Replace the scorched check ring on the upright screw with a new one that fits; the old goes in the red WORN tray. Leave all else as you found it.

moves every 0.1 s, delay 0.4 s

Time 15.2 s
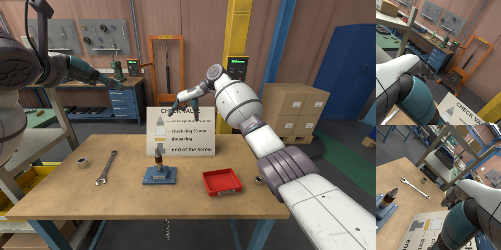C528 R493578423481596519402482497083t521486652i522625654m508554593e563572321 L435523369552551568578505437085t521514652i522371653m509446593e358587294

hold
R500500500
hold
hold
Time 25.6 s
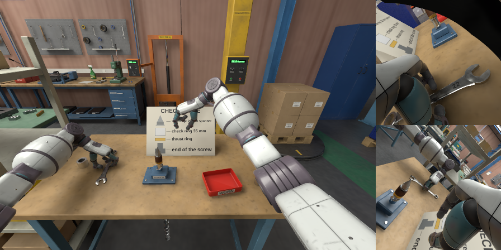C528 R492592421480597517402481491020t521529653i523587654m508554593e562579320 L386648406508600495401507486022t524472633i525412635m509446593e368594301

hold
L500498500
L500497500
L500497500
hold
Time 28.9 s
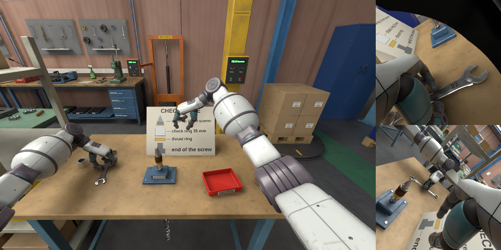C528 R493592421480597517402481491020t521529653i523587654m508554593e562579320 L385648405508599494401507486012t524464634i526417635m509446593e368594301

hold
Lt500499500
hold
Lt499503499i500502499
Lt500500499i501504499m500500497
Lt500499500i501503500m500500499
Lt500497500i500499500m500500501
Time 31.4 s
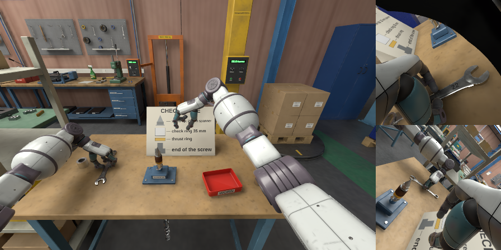C528 R492592421480597517402481491020t521529653i523587654m508554593e562579320 L386647405508599494401507486004t524458633i526420635m509446585e368594301

hold
Lt500494497m500499498
hold
L500498500
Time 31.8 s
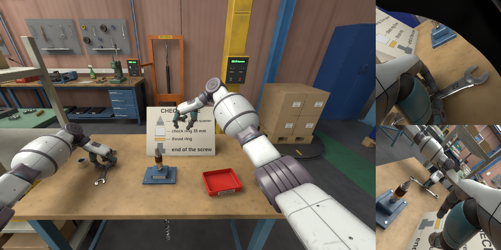C528 R493592421480597517402481491020t521529653i523587654m508554593e562579320 L386647405508599494401507486004t525458633i526420635m509445580e368594300

L500497500
L500496500
L500496500
hold
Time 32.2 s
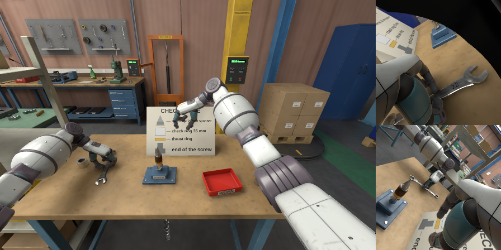C528 R493592421480597517402482491020t521529653i523587654m508554593e562579320 L386647405508599494401507486005t525458633i526420635m509444578e368594300

hold
hold
L504494502500499500500
L509489504500497500500
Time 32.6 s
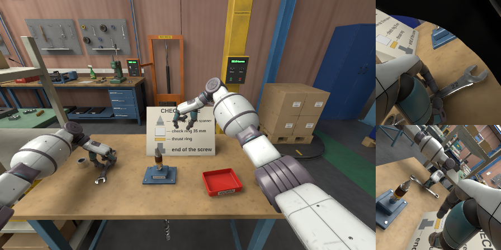C528 R493592421480597517402482491020t521529653i523587654m508554593e562579320 L386646405508599494401507486004t525457633i526420635m509444578e368593300

L515489506501492500500
L518494507500488500500
L520498508500485499500
L520499509500485499500
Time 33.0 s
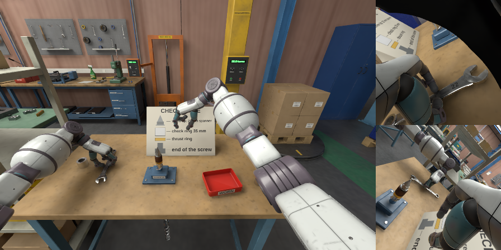C528 R493592421480597517402482491020t521529653i523587654m508554593e562579320 L387645406508599494401507485004t525457633i526420635m509444578e368593300

L521500509501485499500
L521499509501484498500
L521499509501484498500
L521499509500484498500
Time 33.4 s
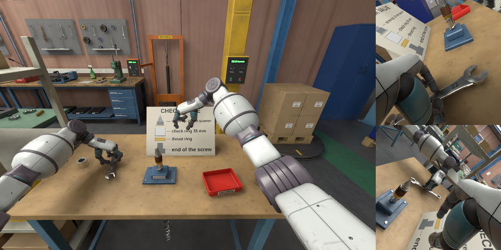C528 R493592421480597517402481491020t521529653i523587654m508554593e562579320 L394643409509599495405507469004t525457633i526420636m509444578e366595298

L522499509500485499500
L522500509500485499500e498505493
L524499508501485498500e497504493
L525498505500485498500
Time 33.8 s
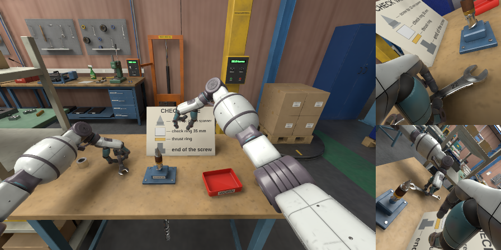C528 R493592421480597517402481491020t521529653i523587654m508554593e562579320 L401643413511599497413508451004t525457633i526420636m509444578e365599294

L527497496500489497500
L527497487500493496500
L524498481
L520499481
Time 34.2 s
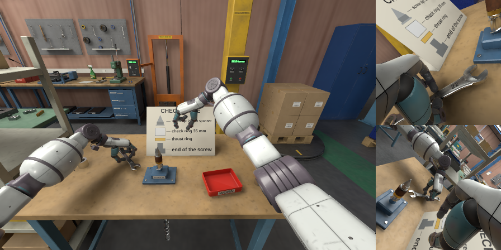C528 R493592421480597517402481491020t521529653i523587654m508554593e562579320 L412643417513599499427509432004t525457633i526420636m509444578e365601293

L516501484500500499500
L511501489
L506500495
hold
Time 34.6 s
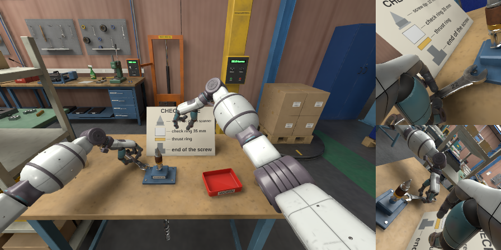C528 R493592421480597517402481491020t521529653i523587654m508554593e562579320 L422642412516599500434511426004t525457633i526420636m509444578e363604288

hold
hold
L499500499
L499501497
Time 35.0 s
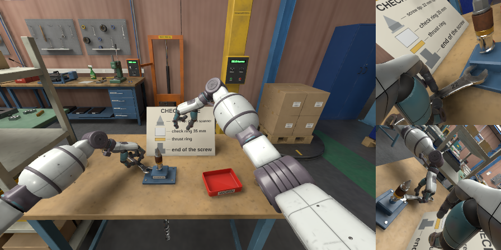C528 R493592421480597517402481491020t521529653i523587654m508554593e562579320 L426643408517599500434512425004t524457633i526420636m509444578e362605285

L498502496
L498501496500499500500
L498502497
L499503498
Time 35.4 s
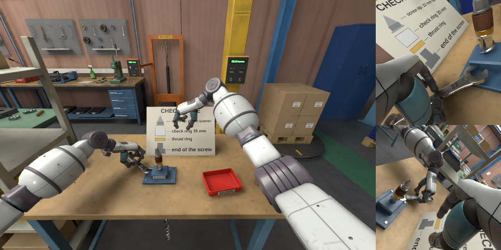C528 R493592421480597517402481491020t521529653i523587654m508554593e562579320 L426643408517599500434511425004t524457633i526420636m509444578e362605285

L500503499
L500503500
L500503500
L500503500
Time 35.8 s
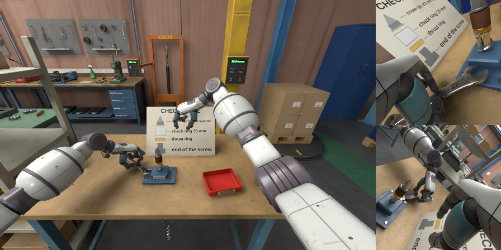C528 R493592421480597517402481491020t521529653i523587654m508554593e562579320 L426644407517599500435511425004t524457633i526420636m509444578e361605284

L500502500
L500499500
hold
hold
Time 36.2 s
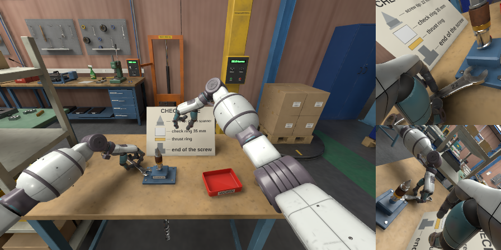C528 R493592421480597517402481491020t521529653i523587654m508554593e562579320 L426645407517599500435511425004t524457633i526420636m509444578e361606283

hold
hold
hold
L500500500t500496498
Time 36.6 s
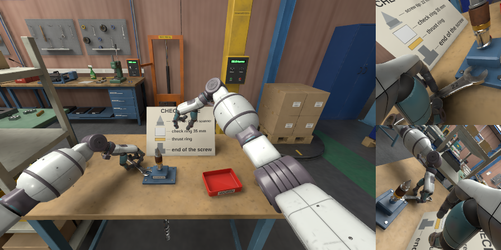C528 R493592421480597517402481491020t521529653i523587654m508554593e562579320 L426645407517599500435511425004t524457633i526420635m509444578e361606283

Lt500499499i500502499
Lt500501500i500499500
L500499500
Lt500501500i500498500
Lt500501500
Lt500503500i500497500
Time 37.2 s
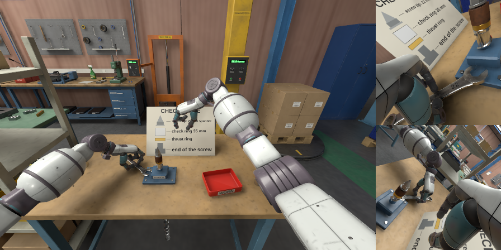C528 R493592421480597517402481491020t521529653i523587654m508554593e562579320 L426645407517599500435512425005t524458633i526420635m509444578e361606283

Lt500509502i499494500m500501504
Lt500512502i499492500m500500507
Lt500510501m500500507
Li500498500m500500508
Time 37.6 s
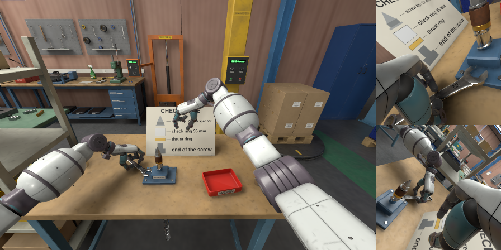C528 R493592421480597517402481491020t521529653i523587654m508554593e562579320 L426645407517599500435512425007t524459633i526418635m509444578e361606283

Lt500502499m500500506
Lm500501505
Lm500501503
L500499500
